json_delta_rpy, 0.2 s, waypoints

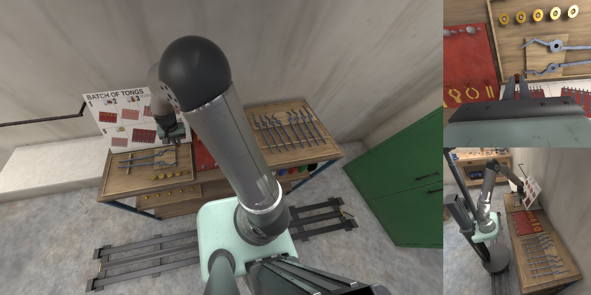R 430 272 92, 0 0 -100, 0 100 0, 9. Base. Camera 0 137 684, 52 -10 -85, -19 -98 0

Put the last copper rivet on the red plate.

{"arm": {"position": {"x": 19.5, "y": -51.6, "z": -2.2}, "rotation": {"roll": -0.2, "pitch": 0.0, "yaw": -0.1}, "grip": 0.00}}
